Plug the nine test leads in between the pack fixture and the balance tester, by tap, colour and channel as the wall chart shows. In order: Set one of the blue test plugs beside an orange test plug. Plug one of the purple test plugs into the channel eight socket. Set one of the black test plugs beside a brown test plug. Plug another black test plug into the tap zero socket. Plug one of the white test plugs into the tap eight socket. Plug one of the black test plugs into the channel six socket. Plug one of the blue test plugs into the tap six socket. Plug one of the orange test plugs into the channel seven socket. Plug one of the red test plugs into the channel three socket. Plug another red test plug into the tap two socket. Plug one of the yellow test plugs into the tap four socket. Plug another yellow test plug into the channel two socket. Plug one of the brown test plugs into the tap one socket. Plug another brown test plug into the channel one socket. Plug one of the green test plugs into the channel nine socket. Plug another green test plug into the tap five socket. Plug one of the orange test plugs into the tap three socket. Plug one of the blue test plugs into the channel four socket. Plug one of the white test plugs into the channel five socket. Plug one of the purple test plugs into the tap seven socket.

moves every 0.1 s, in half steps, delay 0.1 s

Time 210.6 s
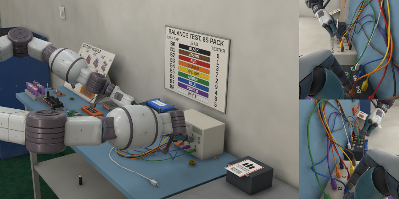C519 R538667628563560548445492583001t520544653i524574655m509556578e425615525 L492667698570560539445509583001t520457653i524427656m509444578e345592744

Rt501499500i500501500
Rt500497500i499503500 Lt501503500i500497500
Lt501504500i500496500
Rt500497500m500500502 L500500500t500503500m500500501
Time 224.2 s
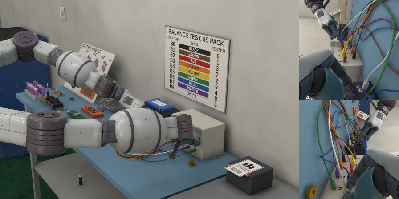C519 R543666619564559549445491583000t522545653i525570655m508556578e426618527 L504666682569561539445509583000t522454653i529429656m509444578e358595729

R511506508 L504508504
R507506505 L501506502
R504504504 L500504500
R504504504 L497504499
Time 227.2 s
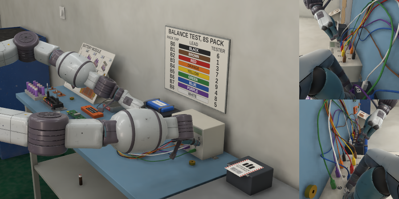C519 R544667620564559549445492583000t521545653i525570655m508556578e426618527 L503667682569561539445509583000t521455653i524429655m509444578e357595730

Rt503519493i503481493
Rt503516495i502484495 Lt506476491
Rt503517494i501481493
Rt504520494i503478492
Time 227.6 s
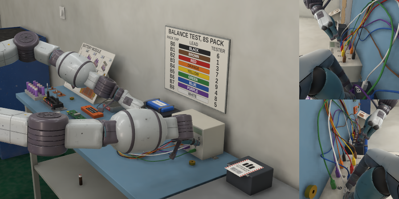C519 R544667620564559549445492583000t521545653i525571656m508556578e426618526 L503667682569561539445509583000t521455653i524429655m509444578e357595730

Rt502513496i502486495 Lt504486496i502514496
Rt501502499i501498499 Lt501498499i501502499
Rt500500499i500501500 Lt500501500i500500499
Rt500499500i500501500 Li500500499
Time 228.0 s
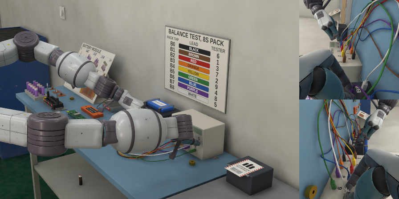C519 R544667620564559549445492583000t520544653i525572656m508556578e426618526 L503667682569561539445509583000t521456653i524428656m509444578e357595730

Ri500501500 Lt501501500i499500500
Rt501500500i500501500 Li500499500
R500500500t501497500i500504500 Lt501504500i500497500
Rt501492499i499507499m500500502 Lt500507500i499493499m500500502
Rt501492500i499507499m500499509 Lt500508500i499492499m500502509
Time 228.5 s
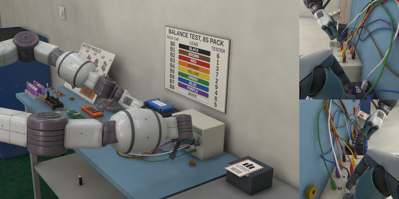C519 R543667620564559549445492583004t521541653i525575656m508556578e426618526 L503667682569561539445509583004t521459653i524425655m509444578e357595730

Rt501495500m500499510 Lt500505500i499495500m500501506
Ri499502500m500499508 Lt501504500i500499500m500501509
Rm500500506 Lt501504500m500500506
Rm500500503 Lt501504501m500500506
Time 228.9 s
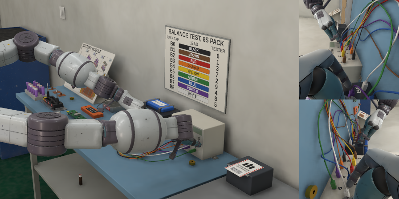C519 R543667620564559549445492583012t522535653i524581655m509554590e426618526 L503667682569561539445509583010t521462652i523419655m509446589e357595730

Ri499500500m500500503 Lt501505501
R497496499 L496496500m499500502
R491488496 L489486496
R479472486t500501500 L474468493t500505501m500500501
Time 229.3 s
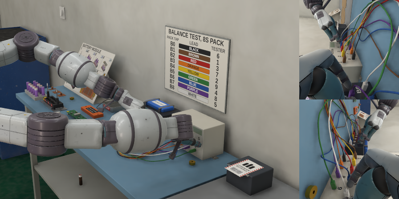C519 R543666620564559549444492583012t522535653i523581655m509554593e425617525 L503666681569561539445509583011t522464653i523419655m508446592e356594731

R463450471501502502500 L448446490500498500500e468458529
R452434457501506502500 L426432490500494500500t499500500e456444538
R445432452500512500500 L416430493500486500500t500498500e451446540
R446438451500516500500 L414436498500482500500t500497500e454450534
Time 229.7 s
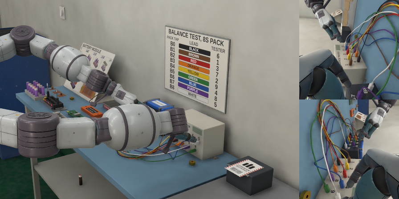C519 R535655613565560547447491585011t522536653i523581655m509554593e417612511 L491655680568560541443509581014t521467653i523419655m509446593e348584739

R448448450501520502500 L412446503499478503500t500498500
R450452449502522504500 L411454509499474503500
R451454451501524502500 L411454511501474502500
R451458451501526502500 L411458513501472502500e462452512
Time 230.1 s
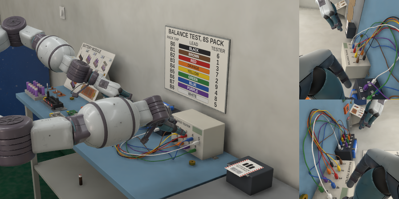C519 R523643600572560534464491593011t522536653i523581655m509554593e404611494 L470642682559561553429510570012t522465653i523419655m509446593e338576745

R454464452501528502500 L411464515501470502500e465450506
R457470450501530502500 L414470516501470502500
R459476453501530502500 L418478519501468502500e477490516
R463488458499530503500 L424488522499468503500e486508516
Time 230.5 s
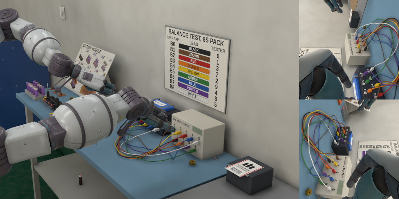C519 R515636590577561520482491598011t522536653i523581655m509554593e392615483 L453636685549561562418510556012t522465653i523419655m509446593e331569748

R473500469498528501500 L437502522499470503500e496504504
R483510479500524500500 L454510516501474502500
R492518488500514500500 L478518509503482501500
R498518496 L493518504
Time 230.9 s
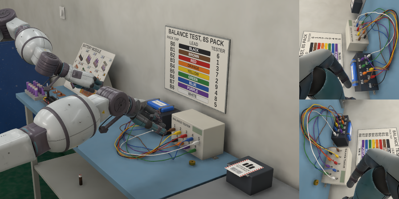C519 R510637583579561504501491600011t522536653i523581655m509554593e386619479 L440636689537562570408510539012t522465653i523419655m509446593e330570750

R502510499 L499514503501496502500
hold
L500500500
hold
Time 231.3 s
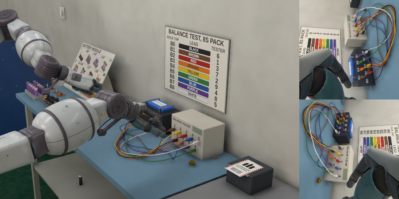C519 R510638583579561504502492600011t522536653i523581655m509554593e386619479 L440638690534561571407509537012t522465653i523419655m509446593e331571749

hold
hold
hold
hold
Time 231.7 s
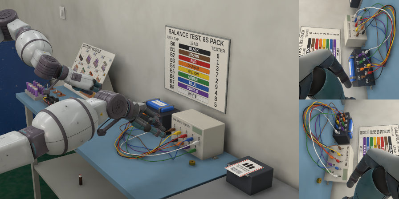C519 R510638582579561504502492600011t522536653i523581655m509554593e386619479 L440638690534561571407509537012t522465653i523419655m509446593e331571749

hold
hold
hold
hold
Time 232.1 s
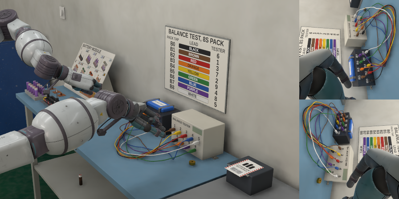C519 R510638582579561504502492600011t522536653i523581655m509554593e386619479 L440638690534561571407509537012t522465653i523419655m509446593e331571749

hold
hold
hold
hold
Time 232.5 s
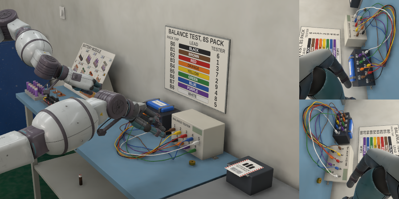C519 R510638583579561504502492600011t522536653i523581655m509554593e386619479 L440638690534561571407509537012t522465653i523419655m509446593e331571749

done
